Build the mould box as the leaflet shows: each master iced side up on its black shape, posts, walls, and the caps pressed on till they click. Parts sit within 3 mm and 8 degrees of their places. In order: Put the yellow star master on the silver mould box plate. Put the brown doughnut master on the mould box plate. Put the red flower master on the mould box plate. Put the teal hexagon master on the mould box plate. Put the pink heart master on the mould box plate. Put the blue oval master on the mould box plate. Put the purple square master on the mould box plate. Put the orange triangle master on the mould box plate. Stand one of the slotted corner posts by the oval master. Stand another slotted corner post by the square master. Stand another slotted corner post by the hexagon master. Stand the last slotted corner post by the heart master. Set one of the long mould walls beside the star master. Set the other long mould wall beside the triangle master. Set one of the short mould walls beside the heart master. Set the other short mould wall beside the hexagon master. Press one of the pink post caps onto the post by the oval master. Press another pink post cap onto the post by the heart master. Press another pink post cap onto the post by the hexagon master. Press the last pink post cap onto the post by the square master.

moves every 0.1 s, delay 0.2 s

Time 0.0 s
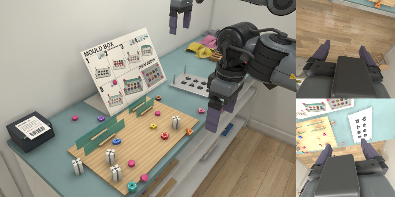C535 R533585504500600500563500578094e610542458 L547602375500600500563500578094e604555304

hold
B500499497
B501497487
B502495475
B503492463
B504489452
B505487442
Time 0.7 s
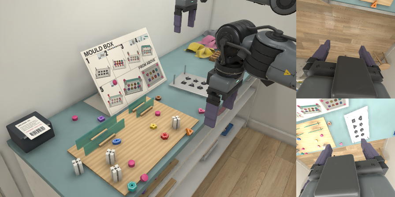C535 R543585512500600500568500573094e616542461 L548602382500600500568500573094e599555308

B505485435
B505484430
B506484427
B506483425
B506483426
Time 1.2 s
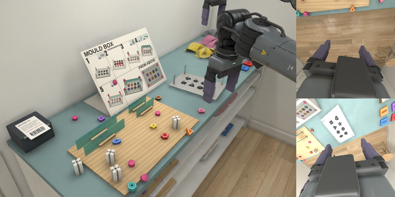C535 R584585537500600500584500554094e642542469 L556602410500600500584500554094e587555325

B505484429
B505485434
B504487441
B504489450
B503492460
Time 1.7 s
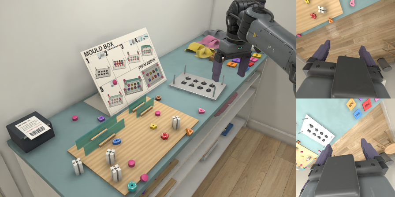C535 R632585551500600500595500530094e670542470 L571602436500600500595500530094e579555346

B503494471
B502496484
hold
hold
hold
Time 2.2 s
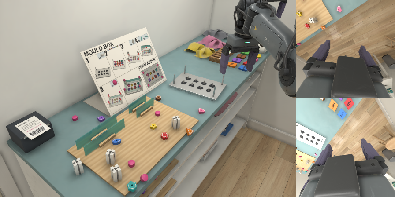C535 R650585553500600500598500521094e680542469 L579602444500600500598500521094e578555354

hold
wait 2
R500501500 L500501500
R500505500e500505500 L500505500e500505500
R500512500e500513500 L500512500e500513500
R500519499e500519500 L500518500e500519500
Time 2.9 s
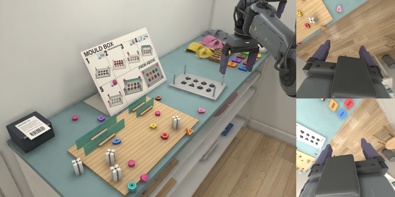C535 R649585553500600500598500521094e680543469 L578602444500600500598500521094e578555353

R500523500e500521500 L500523500e500520500
R500526500e500521499 L500526500e500520499
R500523500e500520500 L500523500e500520499
R500520500e500520500 L500520500e500520500
R500519501e500520500 L500519500e500520500
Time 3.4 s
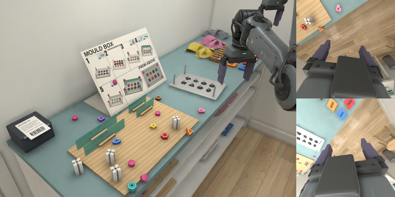C535 R649597553500600500598500521094e680554468 L578614444500600500598500521094e578566353

R500519500e500520500 L500520500e500520500
R500519500e500520500 L500519500e500520500
R500520500e500520500 L500520500e500520500
R500520500e500520500 L500520500e500520500
R500520500e500520500 L500520500e500520500
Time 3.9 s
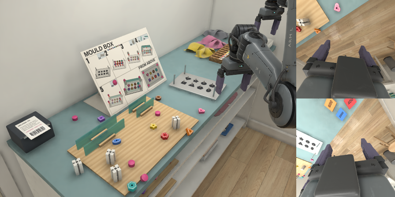C535 R649608553500600500598500521094e680565468 L578625444500600500598500521094e578578353

R500519500e500520500 L500519500e500520500
R500516500e500520500 L500516500e500520500
R500510500e500516501 L500510500e500516500
R500503500 L500503500
hold
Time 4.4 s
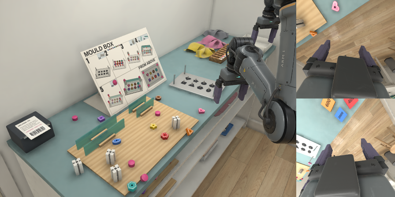C535 R649618553500600500598500521094e680575469 L578635444500600500598500521094e578588353

hold
hold
hold
L497501500500501500460
L491500499500502500460
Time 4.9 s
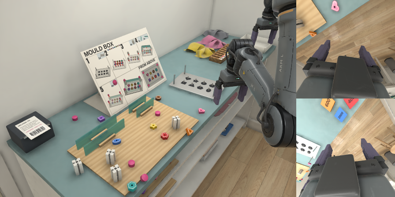C535 R649618553500600500598500521094e680575469 L578636444500600500598500521094e578588353

L478500497500504500460
L465500496500507500500
L453500495500510500460
L444500494500512501468
L441500493500512501500
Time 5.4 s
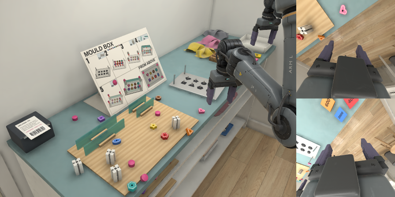C535 R649619553500600500598500521094e680575469 L563636442501600500599499510059e589589356

L440500493500512501500
L440500493500512501500
L439501493500512501500
L439508494500511501500
L441515494499508501500
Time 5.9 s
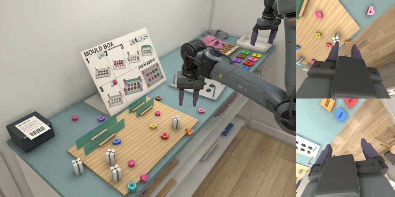C535 R649619553500600500598500521094e680575469 L531636438501600500599499487041e594594375

L448522494499505501500
L457525495
L473520497500501501500
L487511499
L494505500
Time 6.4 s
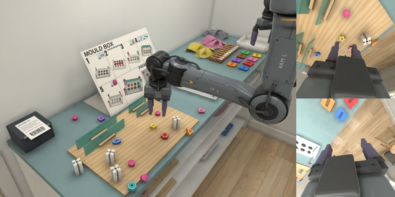C535 R649619553500600500598500521094e680575469 L506647435501600500598499478041e583596388

hold
hold
hold
hold
L499502501
L499506501
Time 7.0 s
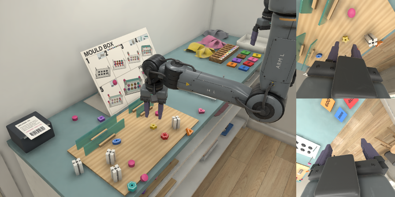C535 R649619553500600500598500521094e680575469 L505648435500600500598500478041e582596388

L500515501
L500523501
L500525500
L500524500
L500517500
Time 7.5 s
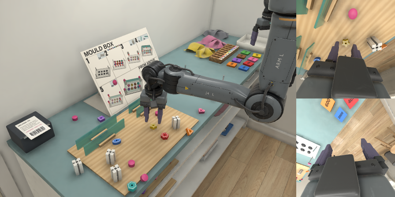C535 R649619553500600500598500521094e680575469 L504656436500600500598500478041e581596388

L500509500501500501460
hold
L500501500500500500500
hold
hold
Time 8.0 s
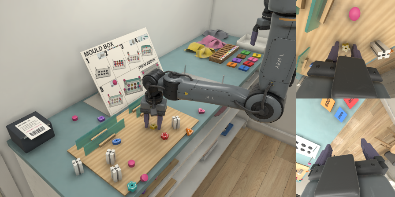C535 R649619553500600500598500521094e680575469 L505662436500600500598500478029e581596388

hold
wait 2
L501495501
L504488505
L510482516
L517479527500501500500
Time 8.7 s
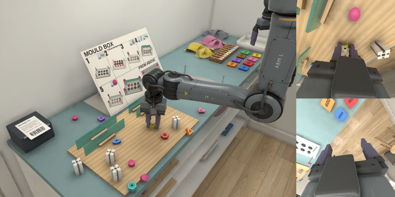C535 R649619553500600500598500521094e680575469 L505661436500600500598500478027e581596388

L524484539
L529493547500501499500
L532499551
L532500552500501500500
L532500552
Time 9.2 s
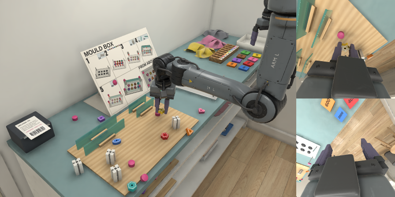C535 R649619553500600500598500521094e680575469 L517653456500600500597500477027e578597390

L532500552501501500500
L533500552501501499500
L533499551
L532499551501501500500
L532500552
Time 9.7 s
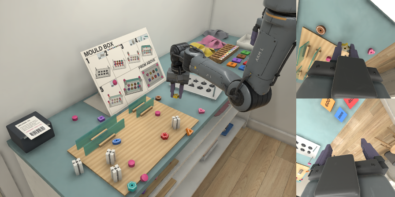C535 R649619553500600500598500521094e680575469 L536653484500600500597500476027e572595404

L532500551500501500500
L532499552
L532499551
L531499548501501499500
L524500538
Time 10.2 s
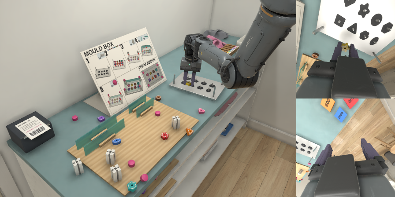C535 R649619553500600500598500521094e680575469 L553653513500600500597500474027e572587428

L518501527
L510504515
L504506506
L500505501
L500503500
